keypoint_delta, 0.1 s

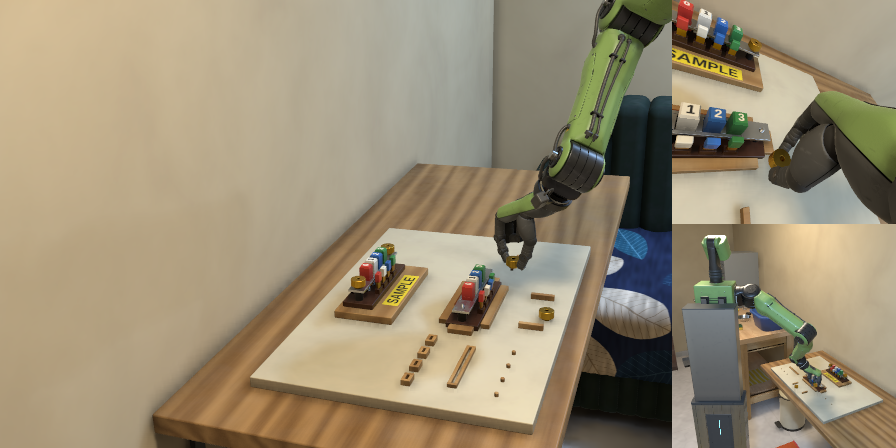R 285 593 1413, -2 100 6, -60 -6 80, 9, tips 16 31 125, 16 65 126, 7 45 63, -10 43 56. Base. Camera 1491, -2 34 94, 100 5 0

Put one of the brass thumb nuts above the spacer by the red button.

R501500501494499506505500492t499505499i500494499m500499501r500500501 B500500506
